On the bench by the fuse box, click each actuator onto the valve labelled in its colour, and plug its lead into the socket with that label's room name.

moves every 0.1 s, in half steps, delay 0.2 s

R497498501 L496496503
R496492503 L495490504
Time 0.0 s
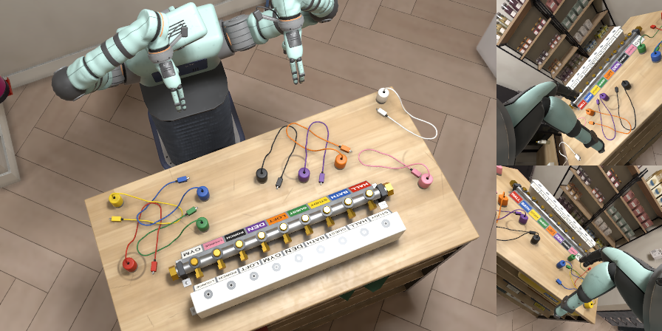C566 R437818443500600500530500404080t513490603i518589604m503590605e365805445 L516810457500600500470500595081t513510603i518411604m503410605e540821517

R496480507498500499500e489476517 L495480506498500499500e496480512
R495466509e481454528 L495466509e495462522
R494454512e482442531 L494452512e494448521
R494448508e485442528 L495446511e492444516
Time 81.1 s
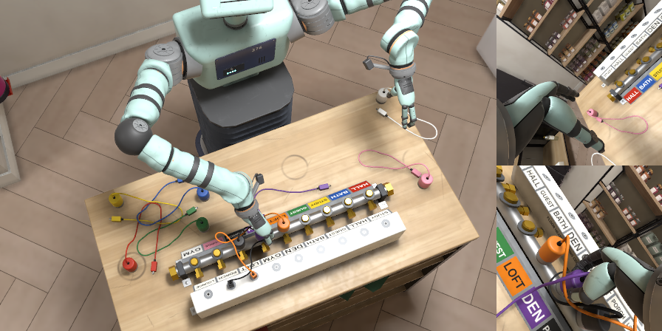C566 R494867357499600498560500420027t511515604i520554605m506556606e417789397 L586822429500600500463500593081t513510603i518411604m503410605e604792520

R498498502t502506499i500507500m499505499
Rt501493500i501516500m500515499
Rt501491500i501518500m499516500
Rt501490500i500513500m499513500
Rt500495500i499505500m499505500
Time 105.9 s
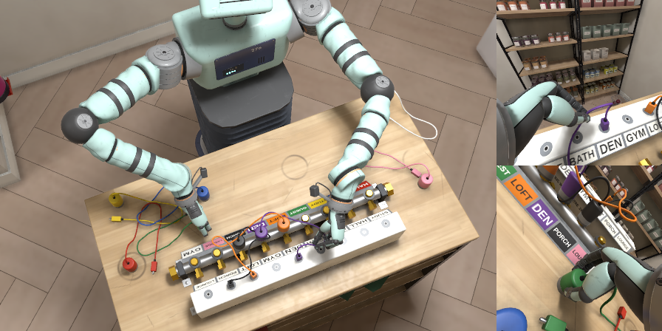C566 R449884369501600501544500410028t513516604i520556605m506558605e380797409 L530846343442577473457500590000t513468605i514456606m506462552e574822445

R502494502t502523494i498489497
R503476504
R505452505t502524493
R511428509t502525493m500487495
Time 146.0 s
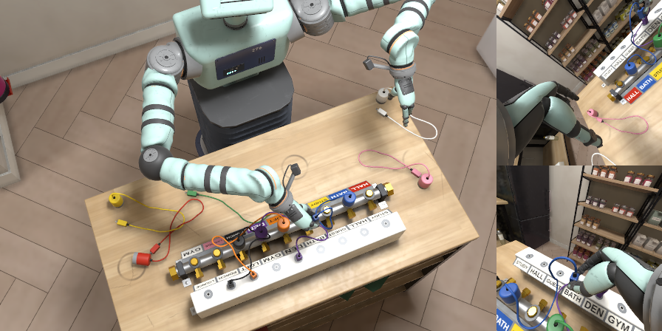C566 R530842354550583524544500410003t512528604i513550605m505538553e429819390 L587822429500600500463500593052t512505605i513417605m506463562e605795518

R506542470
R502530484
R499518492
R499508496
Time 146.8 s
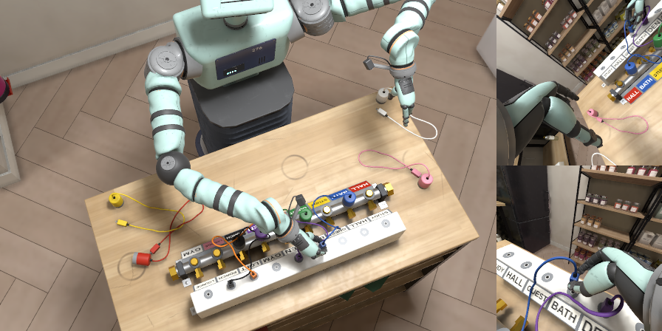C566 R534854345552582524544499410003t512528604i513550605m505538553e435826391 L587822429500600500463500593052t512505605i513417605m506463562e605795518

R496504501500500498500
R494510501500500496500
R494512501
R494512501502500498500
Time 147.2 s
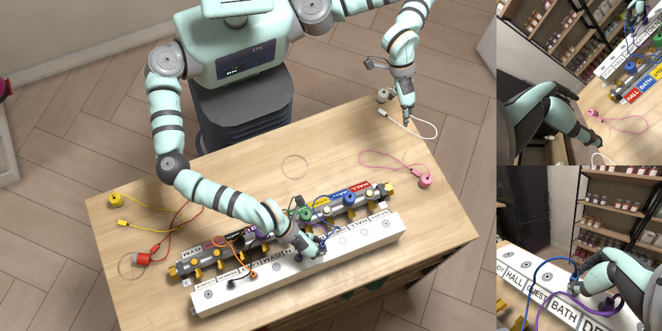C566 R534855345553581524544498410003t512528604i513550605m505538553e435827391 L587822429500600500463500593052t512505605i513417605m506463562e605795518

R496508501
R498506504
hold
R498500502
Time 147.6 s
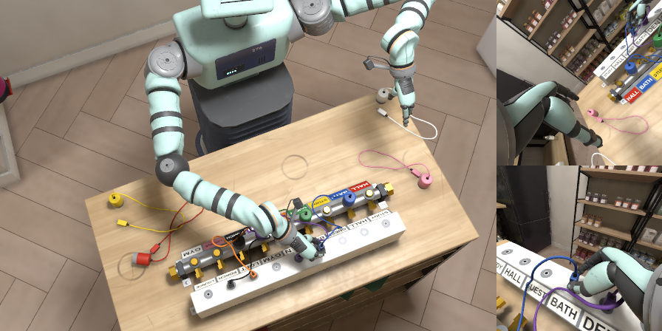C566 R533858344554580525544499410003t512528604i513550605m505538553e434828391 L587822429500600500463500593052t512505605i513417605m506463562e605795518

hold
hold
R496506500500500498500
R496510500501500494500
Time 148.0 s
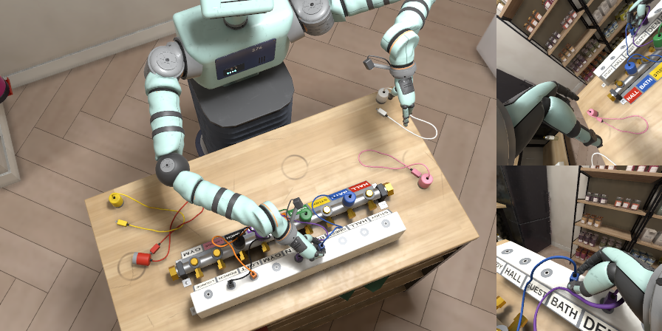C566 R533858345554580525544499410003t512528604i513550605m505538553e434829391 L587822429500600500463500593052t512505605i513417605m506463562e605795518

R498512500499500496500
R498512502496500498500e501520504
R498514502494500497500
R498516502494500497500
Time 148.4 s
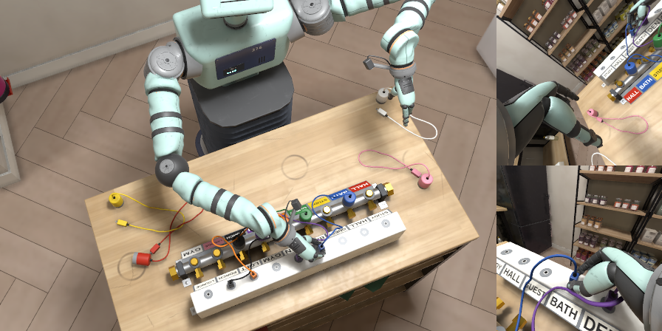C566 R533859344556579525544497410003t513528605i513550605m505538553e434830391 L587822429500600500463500593052t512505605i513417605m506463562e605795518

R498516502496500498500
R498518502496500500500
hold
hold
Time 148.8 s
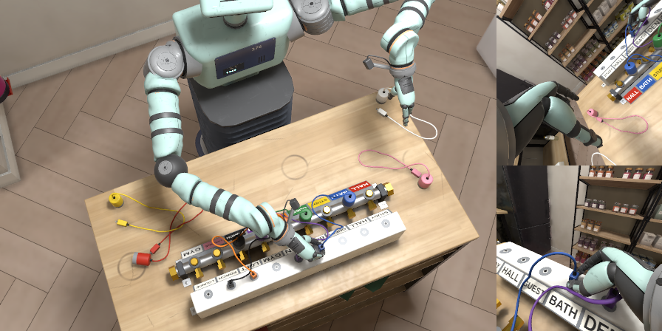C566 R533860344558578521544492411003t515529604i513550605m505538553e433833392 L587822429500600500463500593052t512505605i513417605m506463562e605795518

hold
R500506500507500505500
R500498498515500508500
R500494500
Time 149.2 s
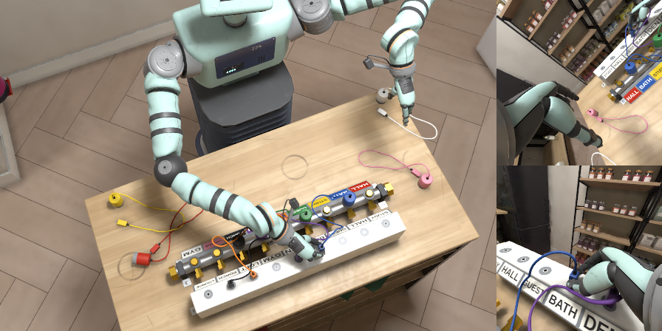C566 R533860344558579521544492411002t515529604i513551606m505538553e432834392 L587822429500600500463500593052t512505605i513417605m506463562e605795518

R500494502
R498494502
hold
R498496502502500500500
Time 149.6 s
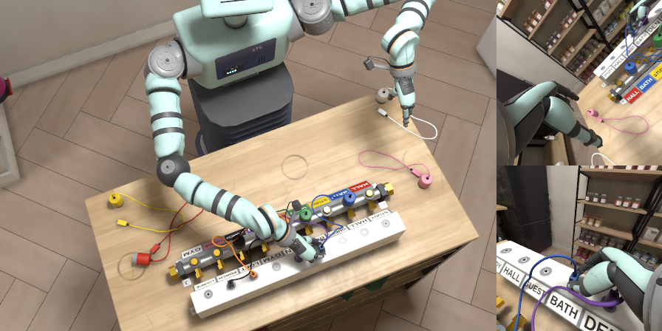C566 R533860344555579526544498410003t513528605i513550605m505538553e434831392 L587822429500600500463500593052t512505605i513417605m506463562e605795518

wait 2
R498498502t502522492
R498502502t501514495i502486495m500500501
Rt500500499i501500499m500500504
R498500502t500490500i500510500m500497507
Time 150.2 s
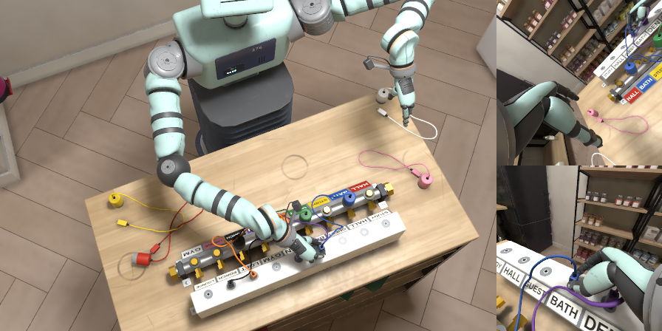C566 R533860344555579527544499410003t513528605i513550605m505538553e435831392 L587822429500600500463500593052t512505605i513417605m506463562e605795518

R496494501t500489500i500511500m500499507
R492484499t499489500i499511500
R484468496t499495500i499505500m500501503
R478458495t500499500i500501500
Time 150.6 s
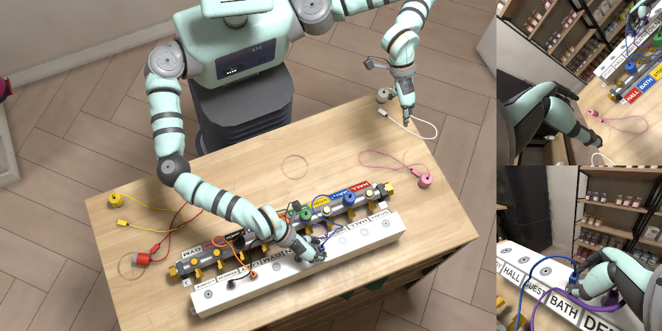C566 R533859344555579527544499410018t513518605i513561605m505537560e434831391 L587823429500600500463500593052t512505605i513417605m506463562e605795518

R477450493i500499500
R475448491
R479458493
R484468496
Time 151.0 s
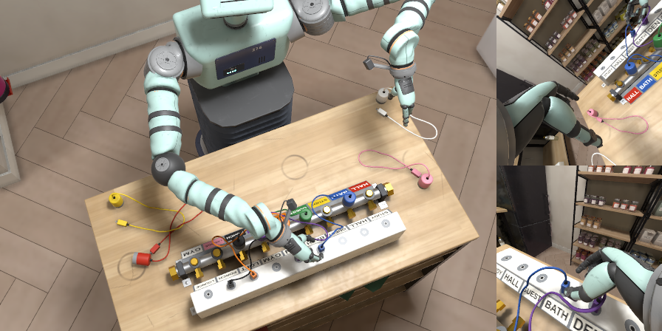C566 R529850342555579527544499410020t513517605i513562605m505537562e432827391 L587822429500600500463500593052t512505605i513417605m506463562e605795518

R492484499
hold
R498496502
hold
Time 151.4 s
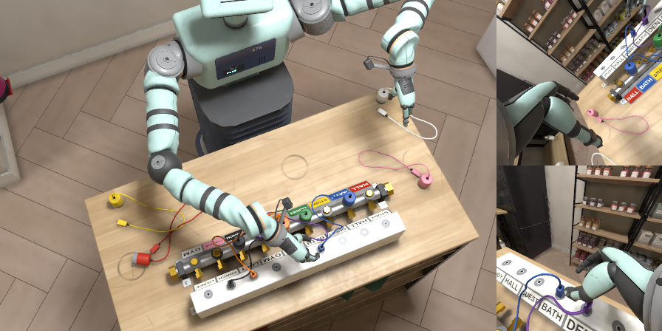C566 R527845341555579527544499410020t513517605i513562605m505537562e430823390 L587822429500600500463500593052t512505605i513417605m506463562e605795518

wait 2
R482480512498504504500
R467464524495506511500
R451460538492508519500
R437464549491512525500
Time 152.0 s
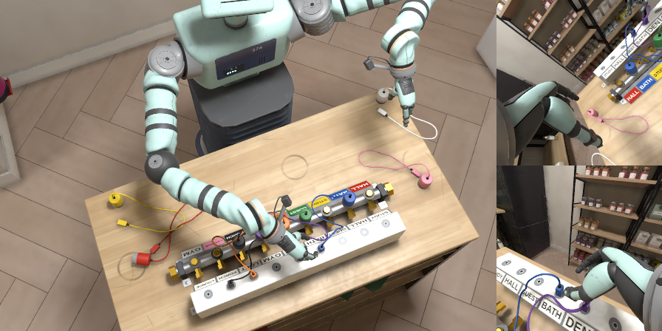C566 R525843342554581525543499409020t513517605i513562605m505537562e428822390 L587823429499600500463500593052t512505605i513417605m506463562e605795518

R429480556488514533500
R424496559487516539500e456452511
R422508559489518541500e464450514
R422516557489518543500e474446515
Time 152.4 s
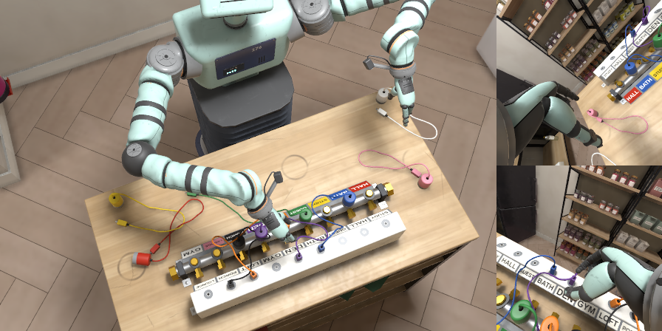C566 R508838354535593511532499405020t513517605i513562605m505537562e414808392 L587822429500600500463500593052t512505605i513417605m506463562e605795518

R422524557491518543500e488452515
R424530559493520543500e497460512
R424532557495520544500
R425534555496518546500
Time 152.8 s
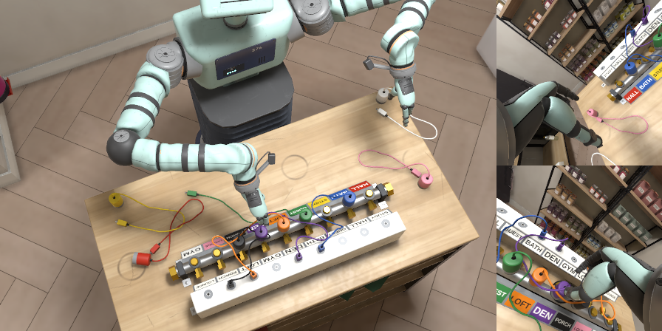C566 R491844366506600500518499402020t513517605i513562605m505537562e409798395 L587822429500600500463500593052t512505605i513417605m506463562e605795518

R427540553498518546500
R429544552498520546500
R431546550500520544500
R431550550500518544500
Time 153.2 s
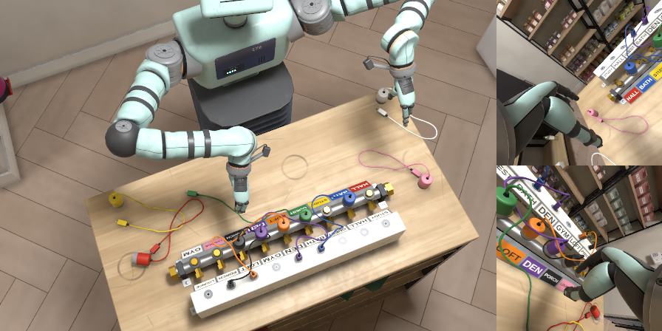C566 R474853377473596498504499400020t513517605i513562605m505537562e412791397 L587822429500600500463500593052t512505605i513417605m506463562e605795518

R432556548502518545500e557486499
R434558544505518543500e564488500
R438560541505516539500e561504496
R443560535504514533500e548530488
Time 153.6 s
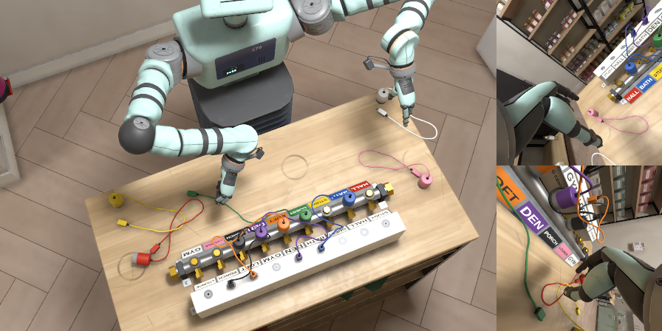C566 R461863386448585503493499400020t513517605i513562605m505537562e420789397 L587822429500600500463500593052t512505605i513417605m506463562e605795518

R452556526503510523500e530540486
R461554521502506512500
R472542515501504506500
R483526510
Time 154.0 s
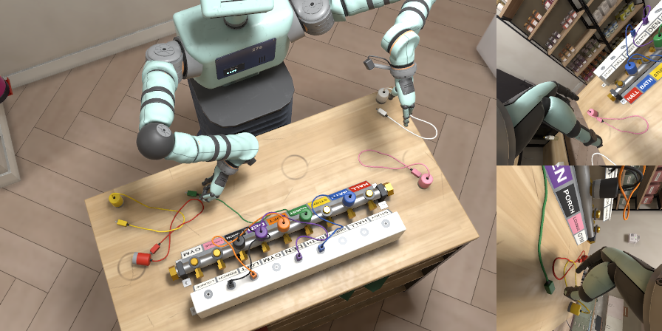C566 R449876393432572511484499401020t513517605i513562605m505537562e430793395 L587823429500600500463500593052t512505605i513417605m506463562e605795518

R491514507
R493506505
R496502501
hold
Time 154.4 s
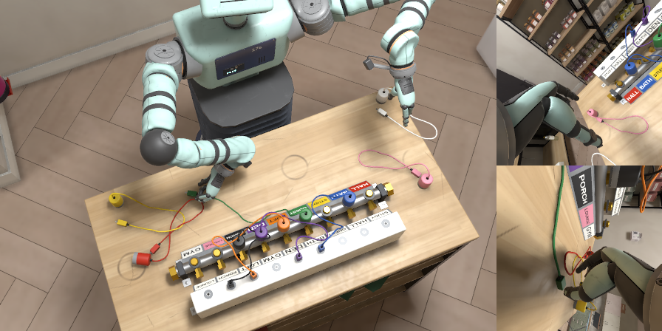C566 R446882395430571512483499402020t513517605i513562605m505537562e431799393 L587822429500600500463500593052t512505605i513417605m506463562e605795518

hold
R498498502
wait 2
R490506503t500503500i500497500
R481514504502500502500t500505500i500495500
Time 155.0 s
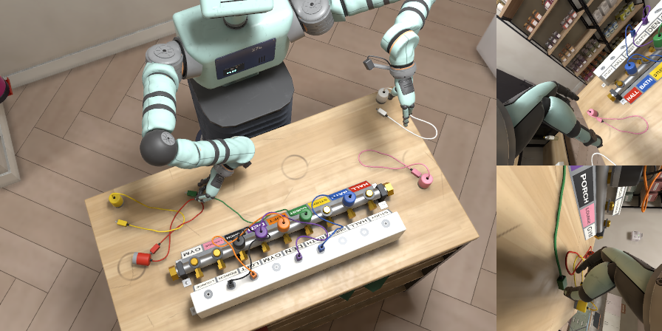C566 R446882395431571512483500402020t513517605i513562605m505537562e431799393 L587822429500600500463500593052t512505605i513417605m506463562e605795518

R477520503t500505500i500495500
R477522503500502502500t500505500i500495500
R479518503t500505500i500495500
R486514502t500504500i500495500
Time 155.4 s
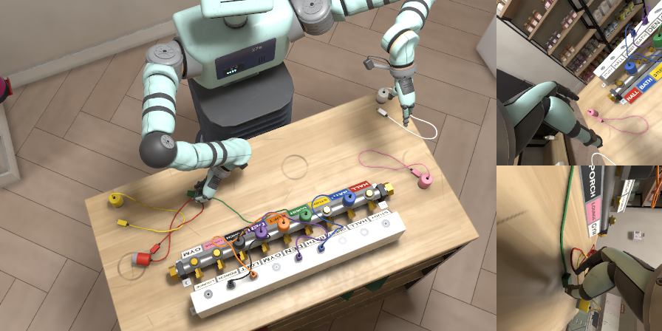C566 R442887395429570513482500402012t513522605i513557605m505537562e430802392 L587822429500600500463500593052t512505605i513417605m506463562e605795518

Rt499505500i500495500
Rt500505500i501495500
Rt500505500i501494500
Rt500505498i501493498
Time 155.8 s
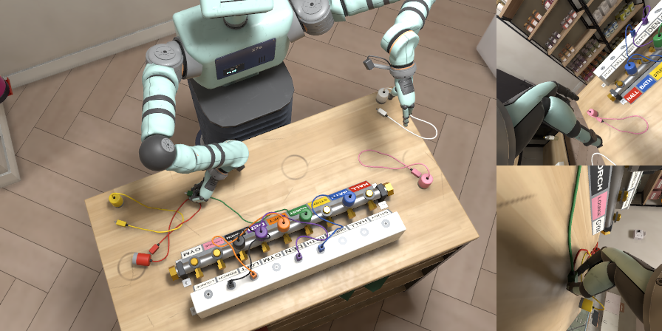C566 R440889395429570513482500402005t513527605i513553606m505537562e429803392 L587822429500600500463500593052t512505605i513417605m506463562e605795518

Rt501513496i502485495m500500498
Rt502521492i504477491m500500497
Rt502522491i504476490
Rm500500497
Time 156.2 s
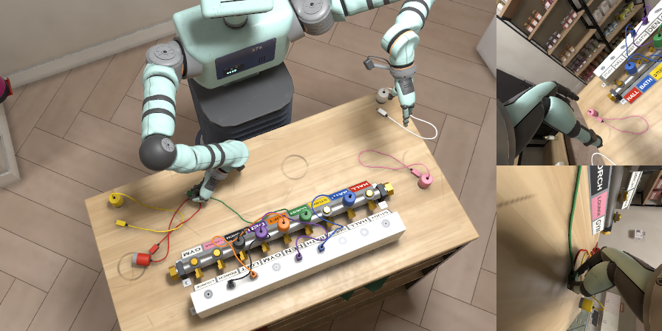C566 R440889395429570513482500402003t513529605i513552606m505537561e429803392 L587822429500600500463500593052t512505605i513417605m506463562e605795518

hold
Rt503520492i503476490m500500497
hold
hold
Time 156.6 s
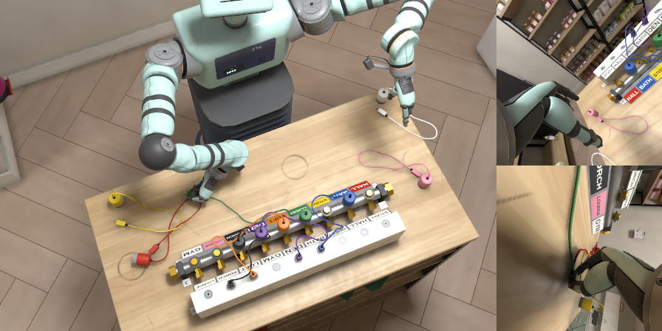C566 R440889395429569513482499402002t512530604i514552606m505537558e429803392 L587822429500600500463500593052t512505605i513417605m506463562e605795518

Rm500500498
R496498503
R496486501
R498472502m500500498
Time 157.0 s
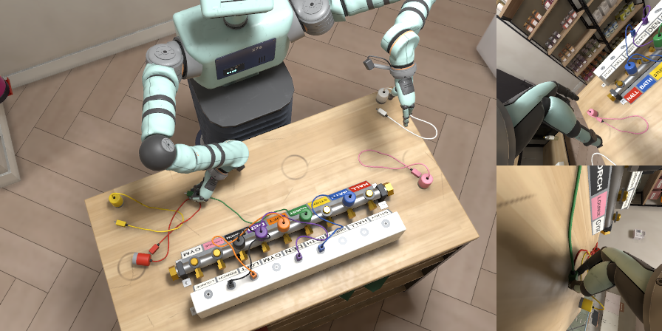C566 R440889395429569513482499402002t512530604i513552606m505537555e429803392 L587823429500600500463500593052t512505605i513417605m506463562e605795518

R498462502
R498458502
R498462502
R498470500e487486504
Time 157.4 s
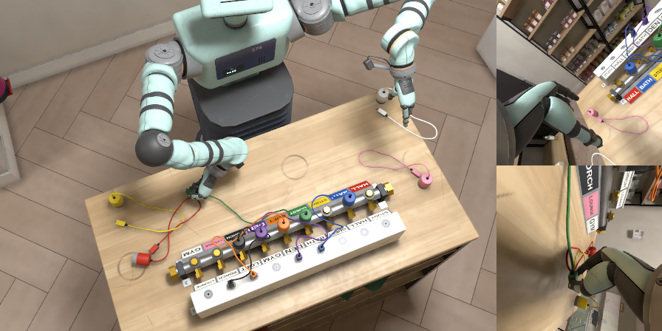C566 R440882396429570513482500402002t512530604i513552606m505537553e427797394 L587822429500600500463500593052t512505605i513417605m506463562e605795518

R498482500e492492503 Le500502496
R498490500e500494502
hold
hold
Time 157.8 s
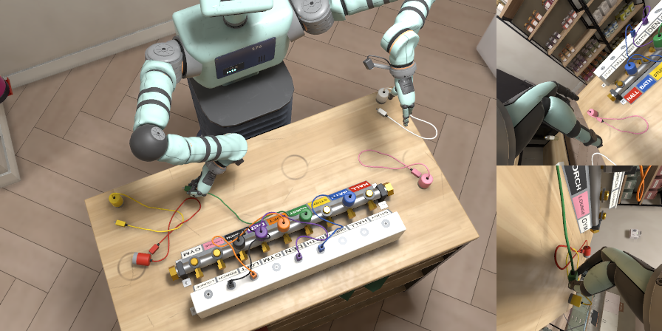C566 R440878396429570513482500402002t512530604i513552606m505537553e425794394 L587823429500600500463499593052t512505605i513417605m506463562e605795518

R498498504
hold
hold
hold
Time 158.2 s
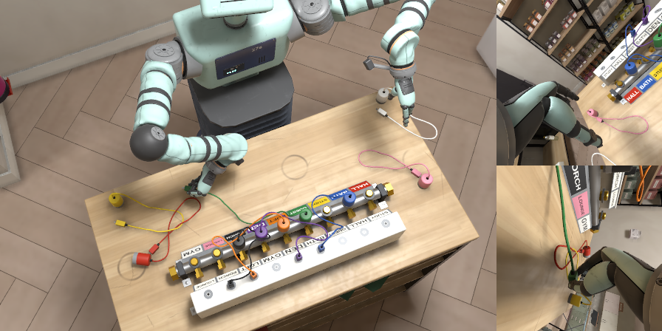C566 R440877396429570513482500402002t512530604i513552606m505537553e425794395 L587822429500600500463500593052t512505605i513417605m506463562e605795518

R502484500
R506468503500500498500
R515452506499498494500
R528440505498494488500
R543434507499492480500
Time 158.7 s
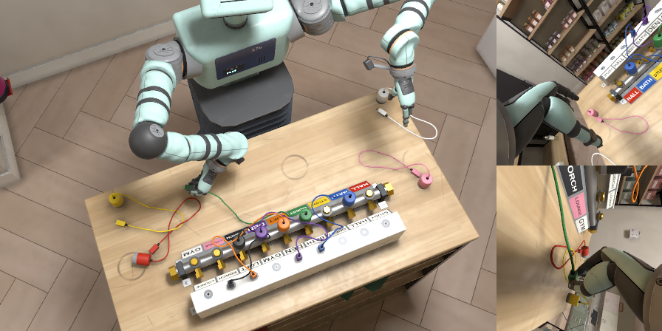C566 R441873396430570513482500402002t512530604i513552606m505537553e424789396 L587822429500600500463500593052t512505605i513417605m506463562e605795518

R559434509497490473500
R573438511496486467500e486478512
R581446510497486463500e491490507
R587454511499486464500e500498500
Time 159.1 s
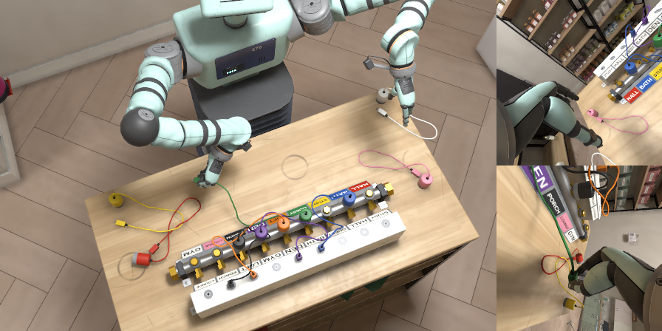C566 R453860397442582506489500401002t512530604i513552606m505537553e421781401 L587822429500600500463500593052t512505605i513417605m506463562e605795518

R591460511501484464500
R594466510501484462500
R594472508501486460500
R593474502503486460500
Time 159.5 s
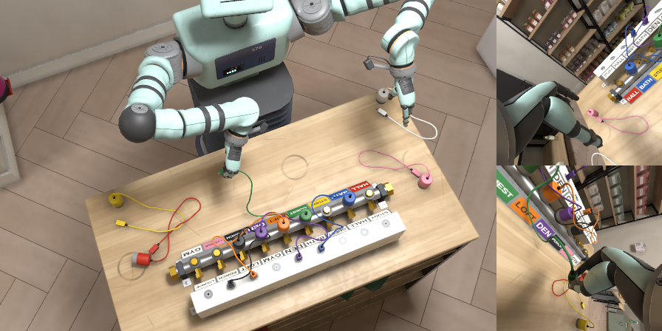C566 R474850399466594501501501400002t512530604i513552606m505537553e423781400 L587822429500600500463500593052t512505605i513417605m506463562e605795518

R593476496505484460500
R594478488505484460500
R593480479505486460500
R589482467507486461500
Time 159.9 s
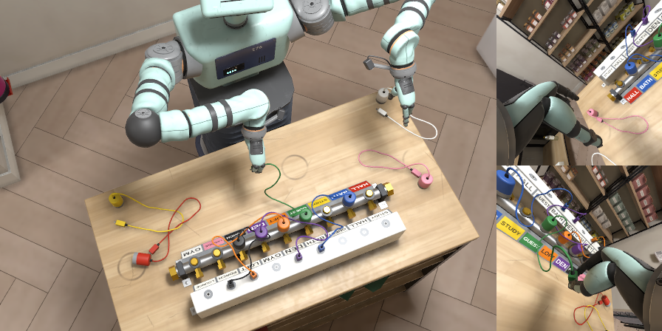C566 R496845399494600501513502401002t512530604i513552606m505537553e426786398 L587822429500600500463500593052t512505605i513417605m506463562e605795518

R586486456507484461500e503562476
R579490445509484461500e501574476
R574496437511486461500
R568500428511486461500
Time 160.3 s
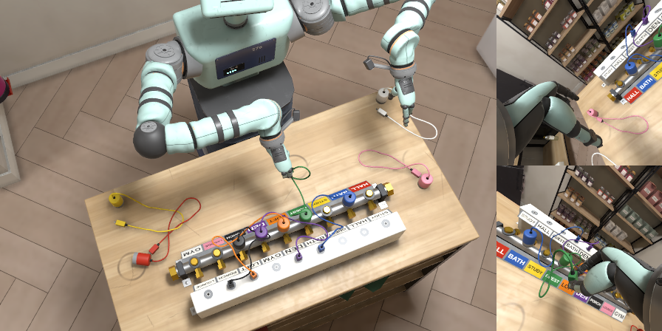C566 R517841391522597508524502403002t512530604i513552606m505537553e428798393 L587822429500600500463500593052t512505605i513417605m506463562e605795518

R564506421511486461500
R557514416511486463500
R553522414512486465500
R549532415512490469500
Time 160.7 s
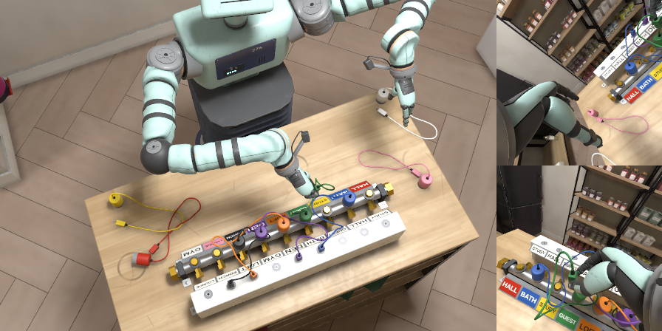C566 R531841378543588518534503406002t512530604i513552606m505537553e429809391 L587822429500600500463500593052t512505605i513417605m506463562e605795518

R542540423509494475500
R535544434504496484500
R527544447501498492500
R517534464
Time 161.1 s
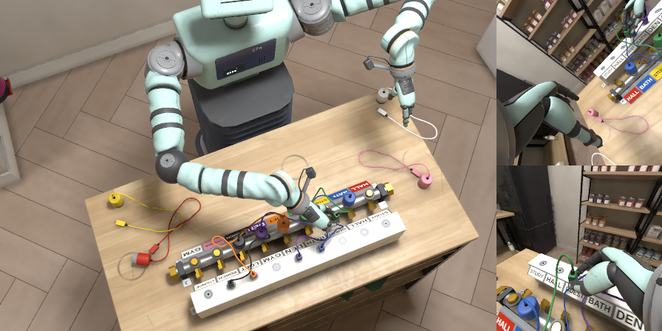C566 R543847360559575531543503410002t512530604i513552606m505537553e437824391 L587822429500600500463500593052t512505605i513417605m506463562e605795518

R507524479
R501514488
R499506494
hold
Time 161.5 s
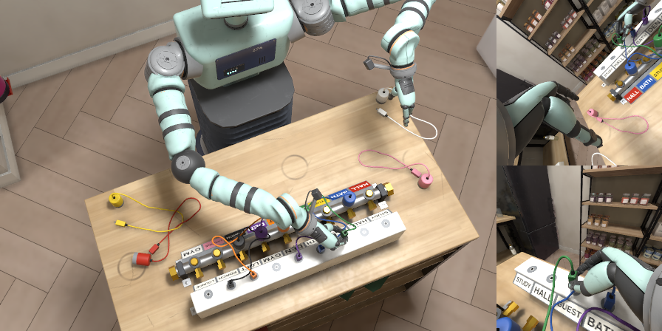C566 R548854351561573532544503410002t512530604i513551606m505537553e446829393 L587822429500600500463500593052t512505605i513417605m506463562e605795518

R498500502
hold
hold
hold
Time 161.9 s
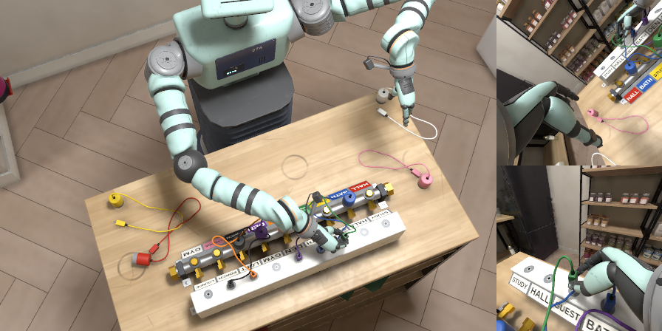C566 R548855350561573531544502410002t512530604i513551606m505537553e446829394 L587822429500600500463500593052t512505605i513417605m506463562e605795518

hold
R496496501
hold
R496496501
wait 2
R494502501500500496500
R492508501499500492500
R494512501499500492500
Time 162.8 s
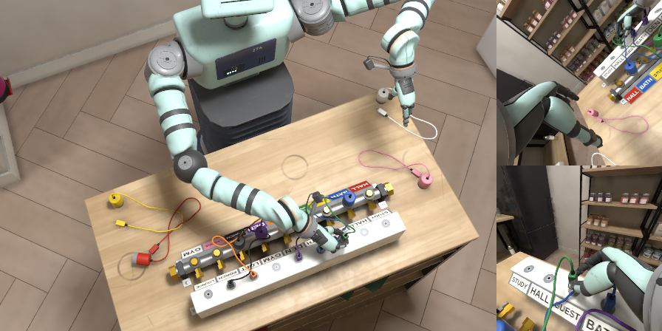C566 R548855350561573531544502410002t512530604i513551606m505537553e446830393 L587822429500600500463500593052t512505605i513417605m506463562e605795518

R496512501
R496510501500500498500
R496508501
hold
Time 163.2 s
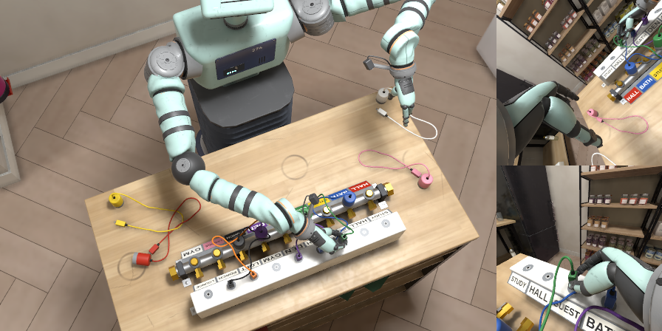C566 R548858350564570531544500410002t512530604i513551606m505537553e444833394 L587822429500600500463500593052t512505605i513417605m506463562e605795518

hold
R498500502
hold
hold
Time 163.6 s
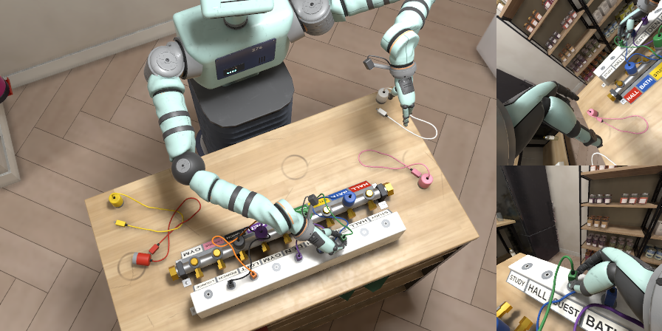C566 R548859350564570531544500410002t512530604i513551606m505537553e444833394 L587822429500600500463500593052t512505605i513417605m506463562e605795518

R500500504495500511500
R501500506487500521500
R501500504485500524500
R500500504487500525500
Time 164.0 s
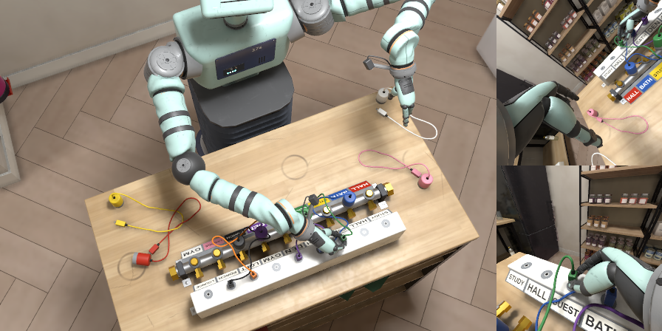C566 R548859350560574529544499410002t513530604i514551606m505537553e446830394 L587822429500600500463500593052t512505605i513417605m506463562e605795518

R500502504487500525500
R500502504487500523500
R498506504488500515500
R496512501491500505500
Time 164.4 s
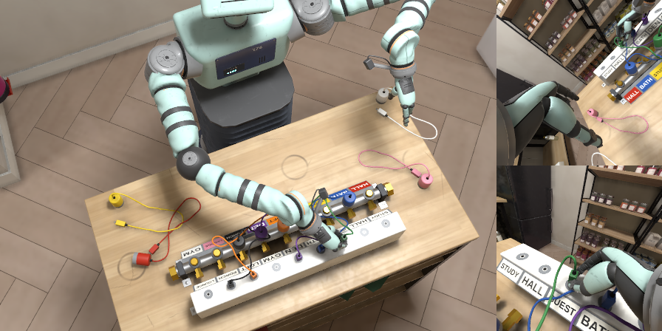C566 R548859350548585521544498410002t513530604i514551606m505537553e449825394 L587822429500600500463500593052t512505605i513417605m506463562e605795518

R496514501496500500500
R494516501498500500500
R496518501498500500500
R498520502498500500500
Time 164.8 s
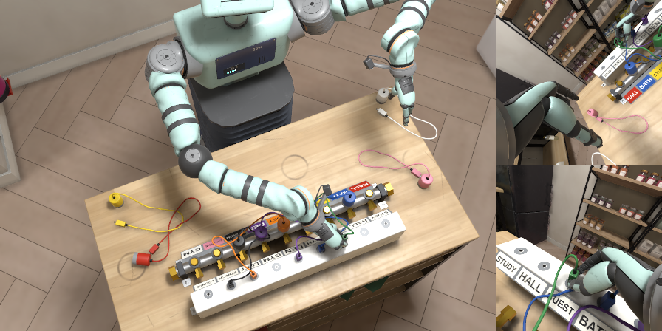C566 R548860351544589515544494411002t514530604i514552606m505537553e450824394 L587822429500600500463500593052t512505605i513417605m506463562e605795518

R498516502498500500500
hold
hold
hold
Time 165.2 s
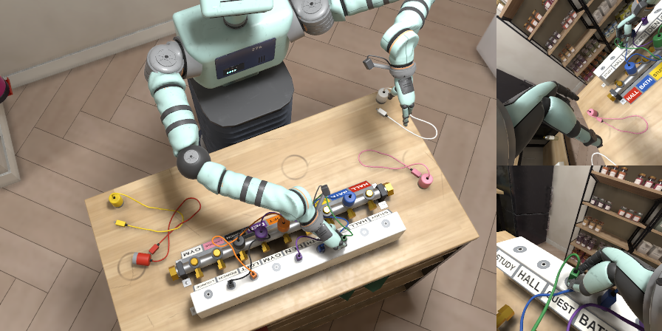C566 R548861350545588513544491411002t515530604i514552606m505537553e449825394 L587822429500600500463500593052t512505605i513417605m506463562e605795518

R498504500507500505500
R498496500511500507500
R500492502507500505500
R498492502
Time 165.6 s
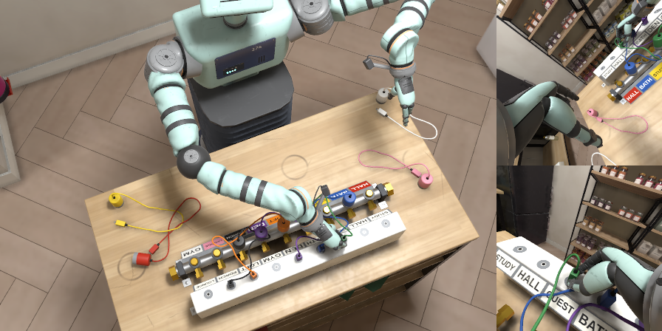C566 R548861350543589516545495411002t515530604i514552606m505537553e451824395 L587822429500600500463500593052t512505605i513417605m506463562e605795518

R496492503
hold
hold
R496496503t501519493i503480492
